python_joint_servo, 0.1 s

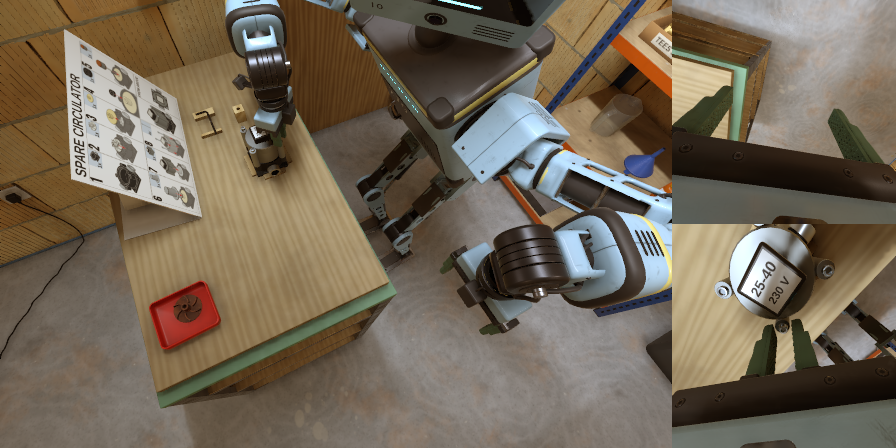R joints 142 25 -103 107 -68 82 122, 443 -73 145, 0 -1 -100, -70 -71 0, 19. L joints 59 114 -12 120 119 -98 23, 307 463 232, 0 0 -100, 0 100 0, 110. Torso joints 404. Base. Camera 589 470 838, -21 -36 -91, -89 46 3
right.servo_j([2.484, 0.431, -1.797, 1.860, -1.192, 1.437, 2.131])
right.gripper.move(0.019)
left.servo_j([1.038, 1.989, -0.206, 2.103, 2.079, -1.715, 0.408])
left.gripper.move(0.110)
torso.move(0.404)
base.move(0.000, 0.000, 0.000)

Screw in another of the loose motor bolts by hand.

right.servo_j([2.440, 0.443, -1.742, 1.872, -1.226, 1.478, 1.642])
right.gripper.move(0.024)
left.servo_j([1.040, 1.989, -0.207, 2.103, 2.079, -1.715, 0.407])
